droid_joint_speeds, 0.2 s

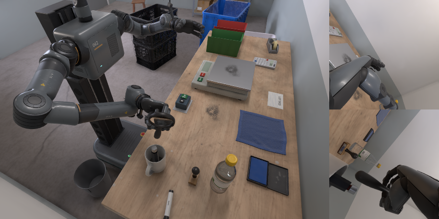R joints 60 79 -90 125 -25 -94 31, 572 -321 216, 43 -90 8, 89 44 12, 2, tips 16 32 107, 25 56 109, 6 45 63, -14 43 56. L joints -13 55 21 130 -95 23 -97, 494 202 341, 42 -89 15, -90 -41 12, 96, tips 17 13 122, 29 -106 124, 6 -107 125, -18 -107 121. Torso joints 655. Camera 746 -636 696, -30 61 -73, 91 41 -3

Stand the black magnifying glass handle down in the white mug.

[-0.08, -0.38, -0.23, -0.60, -0.62, -0.44, -0.12, 1.00, 0.000, 0.000, 0.000, 0.000, 0.000, 0.000, 0.000, 0.000, 0.000, 0.000, 0.000, 0.000, -0.01, -0.01, 0.01, 0.01, 0.01, 0.00, -0.01, 0.00, 0.000, 0.000, 0.000, 0.000, 0.000, 0.000, 0.000, 0.000, 0.000, 0.000, 0.000, 0.000, 0.000]
